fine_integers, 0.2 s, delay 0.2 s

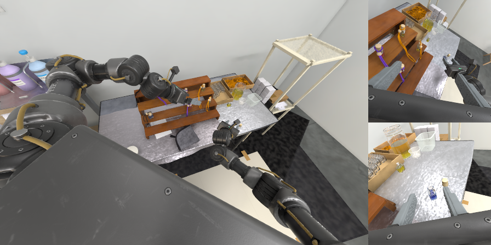R 634 -46 54, 86 -19 -47, -22 -98 0, 54. L 524 204 276, 65 -44 -62, -45 -88 16, 110. Camera 114 33 697, 51 26 -82, 45 -89 0
63352,-4623,5420,25810,-2869,15545,5398,52406,20372,27575,25043,-5073,11441,11000

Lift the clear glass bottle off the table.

66166,-5310,1850,25303,-4002,15225,4522,52403,20325,27583,25040,-5079,11437,11000
